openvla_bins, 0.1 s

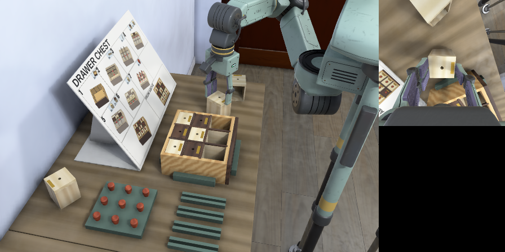R 92 -96 1093, 0 76 65, 73 45 -52, 55. Base. Camera 720, 0 -76 -65

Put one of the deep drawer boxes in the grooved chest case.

128 121 122 128 128 128 96 128 128 128
